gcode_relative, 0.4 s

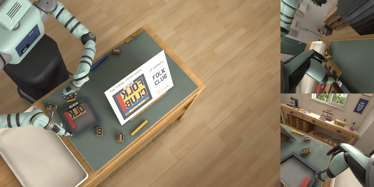R 578 -282 153, 16 42 -89, 94 -34 0, 42, tips 13 2 105, 13 76 105, 5 36 62. L 452 -115 82, 20 -17 -97, 65 76 0, 30, tips 15 -9 105, 13 -67 105, 5 -37 56. Base. Camera 1037 -435 1814, -14 31 -94, 84 54 6

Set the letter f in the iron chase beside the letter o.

T1 G91 G1 X0.0 Y0.0 Z0.0 A0.0 B0.0 C0.0 S41.4
T2 G91 G1 X23.3 Y4.3 Z3.3 A0.1 B-0.1 C25.1 S16.4
T2 M100 (thumb) -2.4 10.8 2.0
T2 M100 (index) 0.0 -9.9 2.1
T2 M100 (middle) 0.0 -1.0 -0.4
